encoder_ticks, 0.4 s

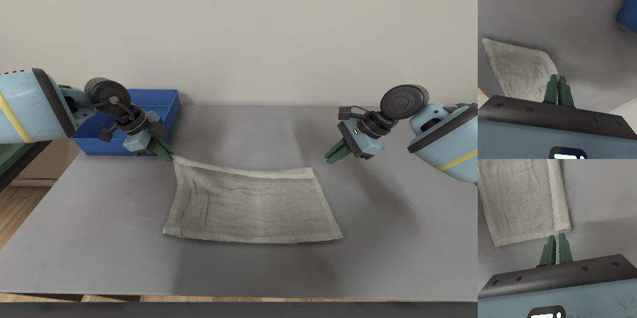R joints 85 50 -52 92 88 -88 -62, 549 -271 114, 6 38 -92, 99 10 10, 8. L joints 125 46 -108 94 -72 62 -51, 553 205 120, 5 -33 -94, 100 -5 7, 5. Torso joints 414. Base. Head 0 49. Camera 188 0 518, 66 0 -75, 0 -100 0
3018,2618,1456,3097,3045,1048,1346,8,3470,2569,816,3114,1229,2758,1465,5,414,0,0,2048,2048,2601

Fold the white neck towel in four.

3032,2580,1406,3092,2973,1025,1241,23,3470,2570,816,3114,1228,2757,1465,0,414,0,0,2048,2048,2599
